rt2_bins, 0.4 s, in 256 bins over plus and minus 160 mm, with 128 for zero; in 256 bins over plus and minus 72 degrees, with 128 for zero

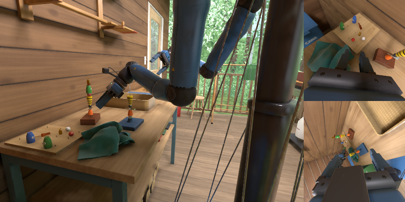R 580 -122 308, 18 77 -62, 0 -63 -78, 94. L 461 333 149, 27 65 -71, 93 -38 0, 33. Base. Camera -250 645 348, 73 -65 -24, -66 -75 2

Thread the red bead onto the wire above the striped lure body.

0 128 128 128 128 128 128 0 150 192 98 128 128 153 166 128 128 128
